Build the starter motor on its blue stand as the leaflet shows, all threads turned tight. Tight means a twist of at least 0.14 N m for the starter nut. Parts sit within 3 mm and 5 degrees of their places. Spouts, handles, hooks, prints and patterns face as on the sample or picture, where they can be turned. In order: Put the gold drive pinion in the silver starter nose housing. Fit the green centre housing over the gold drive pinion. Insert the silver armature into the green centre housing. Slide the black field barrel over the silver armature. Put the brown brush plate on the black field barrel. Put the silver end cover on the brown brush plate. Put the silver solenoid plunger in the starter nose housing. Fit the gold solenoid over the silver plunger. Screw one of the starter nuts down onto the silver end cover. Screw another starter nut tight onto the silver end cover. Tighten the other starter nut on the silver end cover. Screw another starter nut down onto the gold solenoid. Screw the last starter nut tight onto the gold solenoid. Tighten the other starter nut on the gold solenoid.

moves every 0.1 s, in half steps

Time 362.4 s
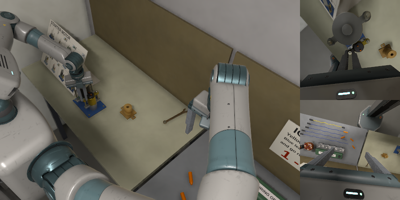C550 R543671350500600500428500569128e521610267 L411774482500600500598500520014e337674506

L498500499498632499500
L498500499500606500500
L498500499500580500500e510490503
L498500499500562500500
L498500499500554500500
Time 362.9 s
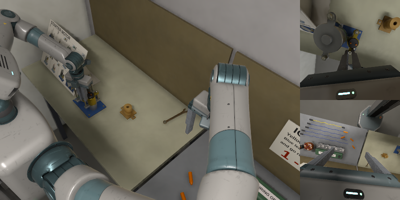C550 R543671350500600500428500569128e521610267 L411774482499600500591500459014e338672506

L498498499500484500500
hold
hold
hold
hold
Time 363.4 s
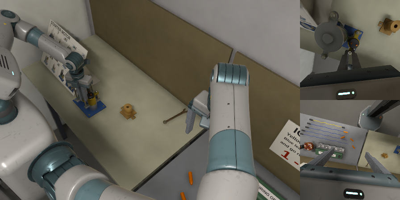C550 R543671350500600500428500569128e521610267 L411774482499600500595500468014e338673506

L498498499500516500500
L498498499500536500500
L498498499500542500500
L498498499500536500500
hold
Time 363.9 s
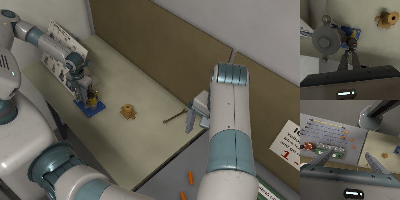C550 R543671350500600500428500569128e521610267 L411774482499600500587500451014e338672506

hold
hold
hold
hold
L498498499500536500500
L498498499500574500500e510486503
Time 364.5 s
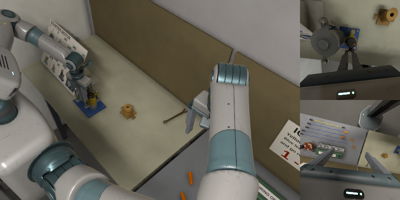C550 R543671350500600500428500569128e521610267 L411774482499600500582500443013e338672506

L498498499500604500500
L498498499498618499500
L498498499498622499500
L498500499498620499500
L498498499500590500500
